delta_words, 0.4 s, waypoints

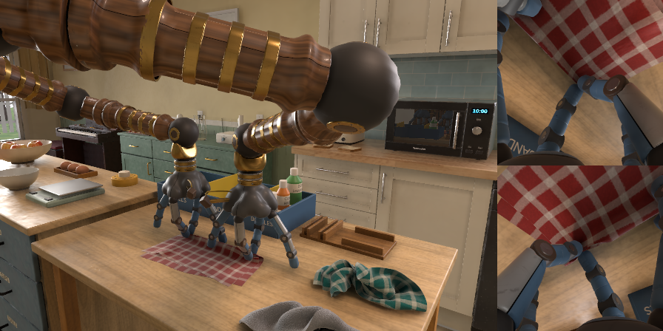R 4 414 828, 0 100 0, 47 0 88, 0, tips 0 -9 179, 116 0 177, 0 9 178, -116 0 177. L -174 413 963, 0 100 0, -47 0 -88, 0, tips 0 9 179, 116 0 177, 0 -8 180, -116 0 177. Base. Camera 437, 0 23 97, 100 0 0

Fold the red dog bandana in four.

R right 3 away 5 open 24t500483499i524500485m500521500r478500487 L right 3 away 5 open 26t500519500i529500481m500475501r476500487 B500500500
